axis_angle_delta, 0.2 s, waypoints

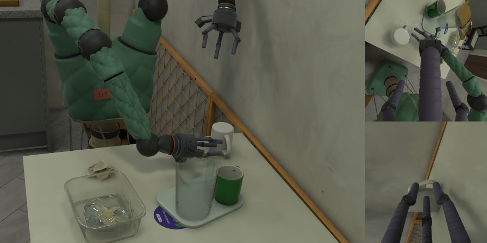R 575 264 64, -4 98 -18, 74 -9 -67, 33. L 419 301 334, 51 -33 -79, 75 -28 60, 102. Camera 1793 -345 867, -82 32 -47, 33 94 8

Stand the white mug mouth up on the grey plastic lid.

right position: 0.0 3.0 -1.1; rotation: -0.08 0.35 -0.93 1.0
left position: 0.0 0.0 0.0
